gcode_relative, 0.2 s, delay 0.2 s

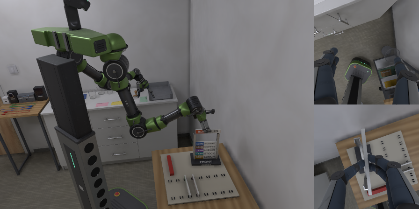R 438 -562 1069, 17 -34 -92, -85 -52 3, 3, tips 0 -10 145, 12 9 146, -12 9 146. L 715 221 971, 7 0 -100, 39 -92 3, 126, tips 0 75 145, 12 -74 147, -12 -74 147. Base. Camera -591 -1088 1870, 65 59 -47, 64 -76 -6

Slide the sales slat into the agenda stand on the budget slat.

T1 G91 G1 X0.2 Y0.0 Z-0.4 A-0.1 B0.1 C0.4 S0.0
